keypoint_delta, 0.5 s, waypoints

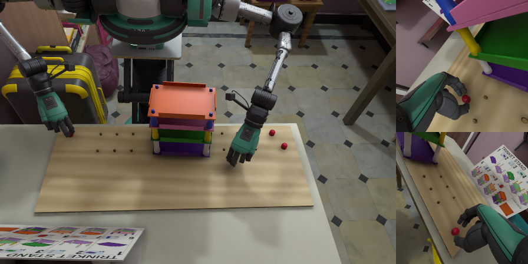R -411 814 619, 0 100 -1, 53 0 -85, 28, tips 15 25 124, 24 69 126, 6 68 125, -10 41 66, -21 39 59. L 169 829 530, 0 100 0, 48 0 88, 24, tips 15 -27 124, 24 -66 126, 6 -66 125, -10 -40 66, -21 -39 60. Camera 862, 4 80 60, 100 -5 0

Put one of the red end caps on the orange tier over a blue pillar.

R500500500498500504502500496t500500500i500500500m500500500r500500499l500500500 L500507500488501479511501520t500496500i499507500m500505500r500500499l500500500
